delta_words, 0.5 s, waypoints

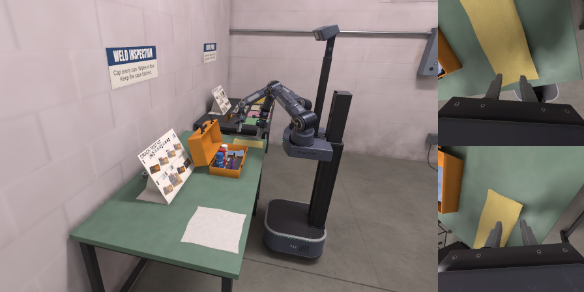R 187 726 1990, -10 88 -46, -24 42 87, 35. L 347 728 1897, -19 93 -30, 65 35 68, 34. Base. Camera 804, 1 40 92, 100 -2 0

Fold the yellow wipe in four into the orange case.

R right 25 up 6 near 7 tipaway 6 ccw 29 tipleft 13 open 4 L left 38 up 7 near 39 tipaway 8 cw 31 tipright 9 open 5 B500500500
